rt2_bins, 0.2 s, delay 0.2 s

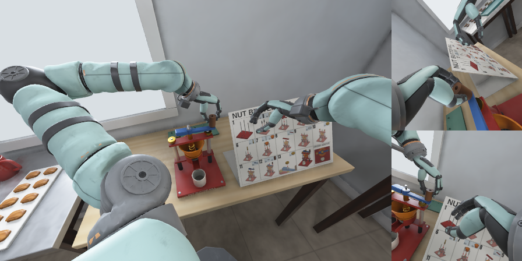R 427 242 1109, -32 39 -86, 54 82 17, 26, tips 13 20 105, 20 59 105, 6 59 105. L 366 380 1095, 6 -3 -100, -97 24 -6, 17, tips 13 -23 104, 18 -54 106, 4 -52 105. Base. Head 55 35. Camera 117 75 1367, 39 67 -63, 81 -57 -11

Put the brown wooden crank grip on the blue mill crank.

0 128 128 128 128 128 128 172 128 128 128 128 128 128 128 128 128 128 128 128 128 128 128 247 128 128 128 128 128 128 128 128 128 128 128 128 128 128
